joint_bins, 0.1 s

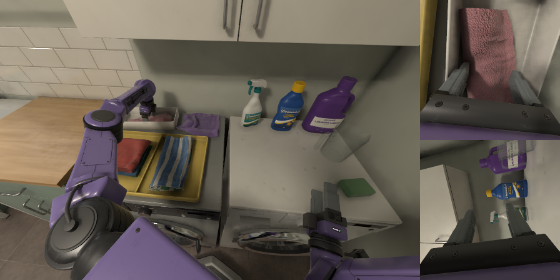R joints 125 18 21 143 -146 -137 111, 463 -134 150, 97 19 17, 17 4 -99, 59. L joints 96 60 65 36 -60 -91 -54, 514 711 29, -4 26 -96, 85 52 11, 76. Torso joints 706. Base. Head 32 46. Camera 118 43 573, 59 37 -72, 53 -85 0

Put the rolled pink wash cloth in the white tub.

128 128 128 128 128 128 128 160 127 127 128 126 128 130 127 203 128 128 128 128 128 128
